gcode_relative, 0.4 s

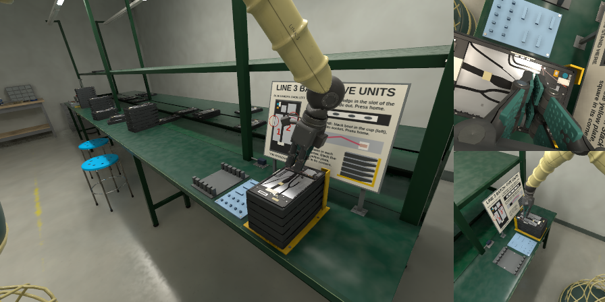R 777 -412 176, 5 31 -95, 98 -18 -1, 3. Camera 191 -614 503, 71 57 -41, 59 -80 -9

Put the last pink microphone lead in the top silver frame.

G91 G1 X-1.8 Y-10.8 Z-4.3 A0.1 B-0.2 C-0.9 S0.5
